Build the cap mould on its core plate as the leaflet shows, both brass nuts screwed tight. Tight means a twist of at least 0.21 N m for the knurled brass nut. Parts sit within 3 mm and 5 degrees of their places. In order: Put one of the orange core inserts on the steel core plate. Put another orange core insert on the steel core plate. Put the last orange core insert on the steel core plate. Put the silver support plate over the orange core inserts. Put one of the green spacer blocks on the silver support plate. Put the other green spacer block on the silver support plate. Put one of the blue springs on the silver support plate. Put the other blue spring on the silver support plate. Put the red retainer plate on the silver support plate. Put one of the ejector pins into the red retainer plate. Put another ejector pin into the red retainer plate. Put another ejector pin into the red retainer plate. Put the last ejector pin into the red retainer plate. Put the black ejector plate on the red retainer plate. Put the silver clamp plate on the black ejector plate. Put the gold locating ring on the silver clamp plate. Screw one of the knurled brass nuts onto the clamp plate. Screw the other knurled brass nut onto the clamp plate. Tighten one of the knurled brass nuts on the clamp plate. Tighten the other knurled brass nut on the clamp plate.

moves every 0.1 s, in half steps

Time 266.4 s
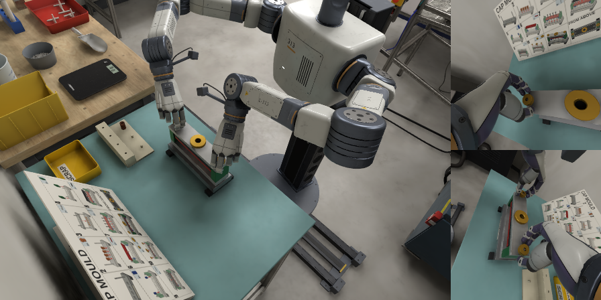C553 R469677411500600500543501410033t515523624i524571625m506571625r490540566l479539559e463630512 L505677372499600500518500598033t515477624i523429626m506429626r490459566l479461560e565606339

R500502500500386500500 L502500502500386498500e434446577
R502498498500390500500 L500498502500390498500e447452570
R504498499500424500500 L500498502500424500500
Le487492517
hold
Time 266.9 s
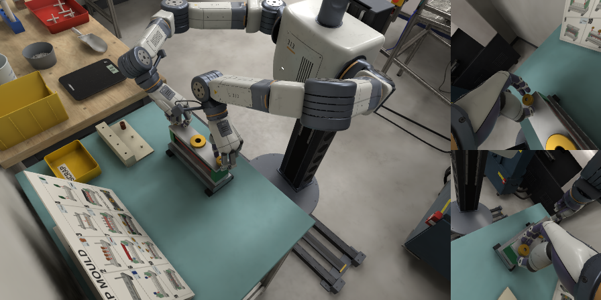C553 R469677410501600499592499461033t515523624i524571625m506571625r490540566l479539559e462636495 L505677372499600500448500585033t515477624i523429626m506429626r490459566l479461560e555598352

hold
hold
hold
hold
R500502498
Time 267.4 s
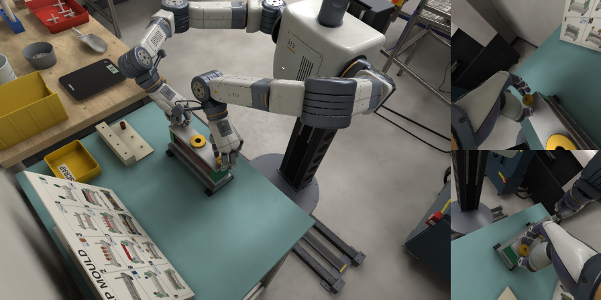C553 R469677410500600500592500461033t515523624i524571625m506571625r490540566l479539559e462635495 L505677372499600500448500586033t515477624i523429626m506429626r490459566l479461560e554598353

hold
hold
R498500500
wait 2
R500498500t500505500i500495500m500495500 Lt500495500i500507500m501506500
R500496500
